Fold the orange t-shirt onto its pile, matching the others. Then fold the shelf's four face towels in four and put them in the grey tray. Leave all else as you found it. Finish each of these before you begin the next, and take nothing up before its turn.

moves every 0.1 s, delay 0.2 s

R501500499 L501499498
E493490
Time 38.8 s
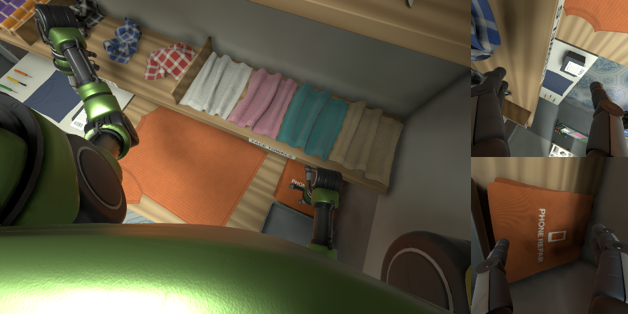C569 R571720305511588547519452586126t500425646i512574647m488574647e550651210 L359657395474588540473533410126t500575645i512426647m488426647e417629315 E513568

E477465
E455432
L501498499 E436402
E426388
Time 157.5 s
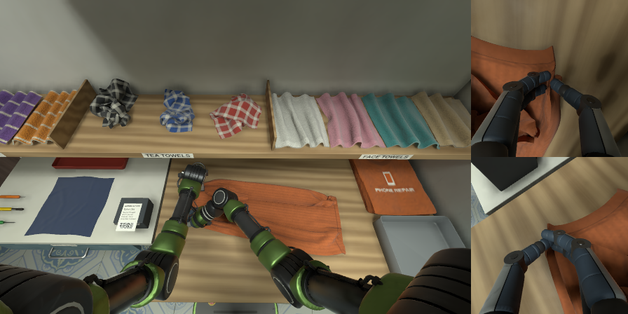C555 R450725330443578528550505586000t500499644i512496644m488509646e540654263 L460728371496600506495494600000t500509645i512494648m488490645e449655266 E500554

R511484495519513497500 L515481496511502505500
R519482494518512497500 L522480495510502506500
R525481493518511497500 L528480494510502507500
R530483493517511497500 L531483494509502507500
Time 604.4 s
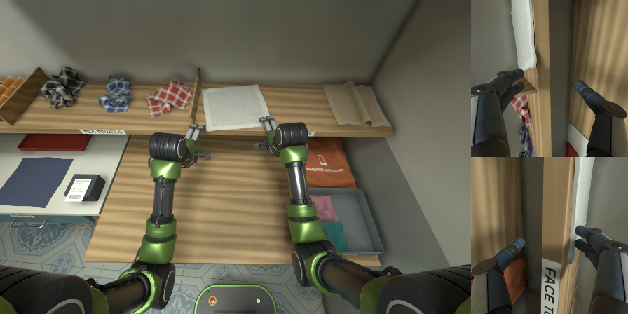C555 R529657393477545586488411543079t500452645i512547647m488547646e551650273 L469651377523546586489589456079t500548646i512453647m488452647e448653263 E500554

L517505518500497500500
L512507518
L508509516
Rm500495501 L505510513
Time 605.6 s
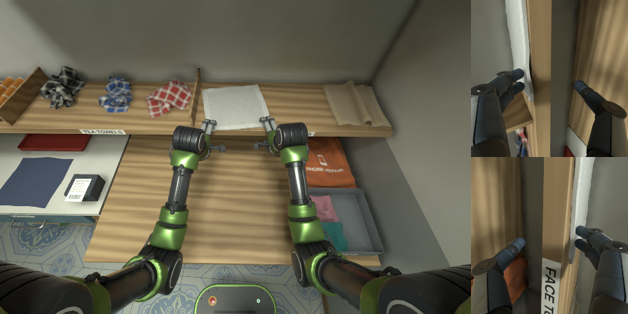C555 R529657393477545586488411543079t500452645i512548646m488548647e551651273 L476657388519546587491589455079t500548646i512453647m488452647e451651270 E500554

hold
L500500499
L500501499
R501500499 L500502499
Ri500495501 L501502499
L501502499
L501502499
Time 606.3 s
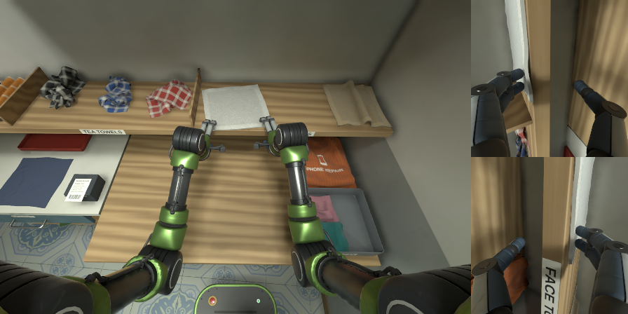C555 R529657392477545586488411543079t500452645i512547646m488548647e551651273 L476657388519546587491589455079t500548646i512452647m488452647e451651270 E500554

R501501498 L500502498
R501501496 L500501497
R500501494 L499500496500501500500
R500500491 L499500495500502500500i500502500m500502500
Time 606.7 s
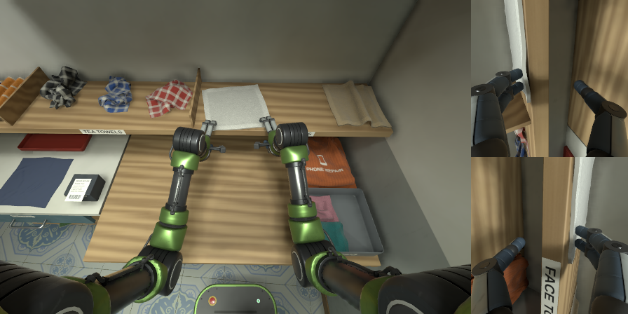C555 R529657392477545586488411543079t500452645i512547647m488548647e551651273 L476658387519545587491589456081t500548646i512451646m488451647e451652269 E500554

R500500487 L498500494500503500500i500503500m500503500
R500500484 L498501492500504500500
R500501483 L498501492500504500500
R500501483 L498500492500504501500i500504500m500504500
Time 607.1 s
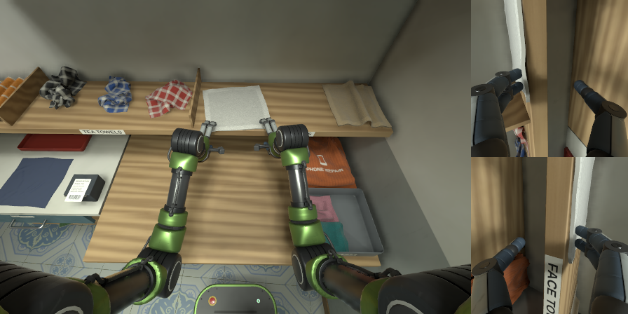C555 R528659391476545586488411543079t500452645i512547647m488547647e551653272 L475660387520545587490589456081t500548646i512451646m488451647e450654269 E500554

R500501485 L498500493500504501500
R500500487 L498501493
R500500489m500495499 L498501494500503500500i500505501m500505500
R500501491
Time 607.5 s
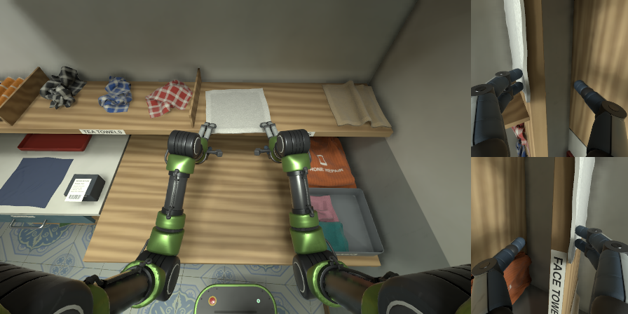C555 R529657385477545586488411543079t500452645i512547647m488547647e552653267 L475658384525545586487589457080t500548646i512451646m488451647e449653266 E500554

Ri500496499
Rm500496500 Li500506500
Lm500505500
Ri500496500 Li500506500m500506500
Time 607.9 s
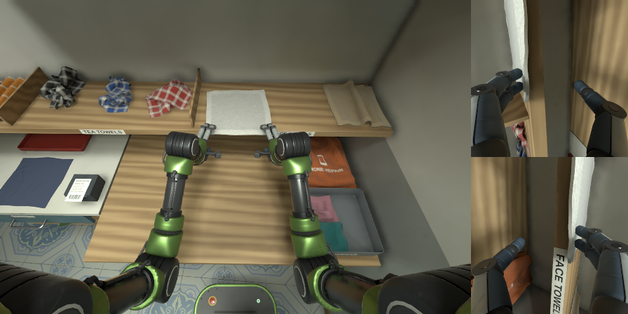C555 R529657383477545586488411543079t500452645i512547647m488547646e552653265 L475658383526545585487589457080t500548646i512451647m488451646e449653266 E500554

Li500506500
Li500507500
Rt500504500i500493500m500497500 L499500498t500496500i500502500m500507500
R499499497t500505500i500494500m500498500 L500498497i500500499m500506500
R499497496t500505500m500499500 L500496497499501500500t500496500i500499500
R498496495t500505500i500499500 L500495496t500495500m500501500
R498495494t500505500 L500494495
R499494494t500505500 L500494494t500495500
